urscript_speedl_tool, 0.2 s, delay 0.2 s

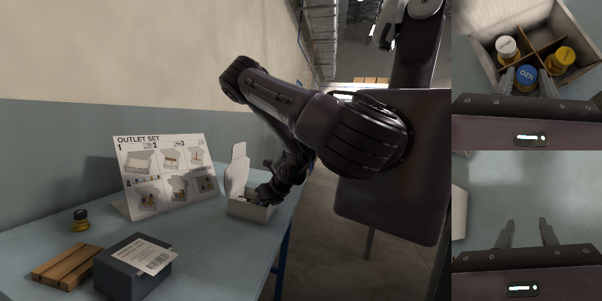R 276 259 1102, -46 88 13, 28 0 96, 42. L 149 338 802, -34 75 56, 86 0 51, 42. Base. Camera 391, 1 18 98, 100 -8 0

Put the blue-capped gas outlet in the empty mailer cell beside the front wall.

speedl(in_tool([-0.001, -0.001, -0.001, 0.00, 0.00, 0.00]), a=5) # right
rq_move(157) # right
speedl(in_tool([0.124, -0.040, -0.161, 0.00, 0.00, -0.05]), a=5) # left
rq_move(121) # left
set_base([0.000, 0.000, 0.00])
